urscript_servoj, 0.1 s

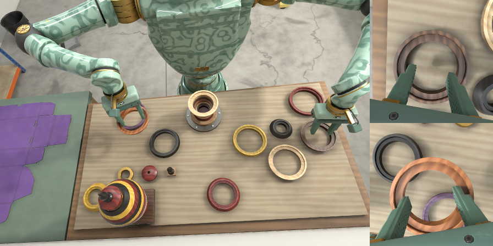R joints 107 68 -98 132 112 -96 76, 407 -263 1000, 20 6 -98, 31 -95 1, 62. L joints 93 72 -98 106 102 -81 52, 481 391 915, 20 -2 -98, -13 -99 -1, 45. Torso joints 316. Base. Camera 771 -21 1679, -43 -8 -90, 5 99 -11
servoj([1.8660, 1.1874, -1.7159, 2.3072, 1.9576, -1.6682, 1.3211]) # right
rq_move(111) # right
servoj([1.6169, 1.2622, -1.7054, 1.8549, 1.7724, -1.4098, 0.9046]) # left
rq_move(150) # left
set_torso([0.316])
set_base([0.000, 0.000, 0.0000])

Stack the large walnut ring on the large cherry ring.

servoj([1.9242, 1.0460, -1.7233, 2.3466, 2.0012, -1.6634, 1.4190]) # right
rq_move(101) # right
servoj([1.6208, 1.2648, -1.7036, 1.8574, 1.7764, -1.4136, 0.9048]) # left
set_torso([0.315])
set_base([0.000, 0.000, -0.0002])
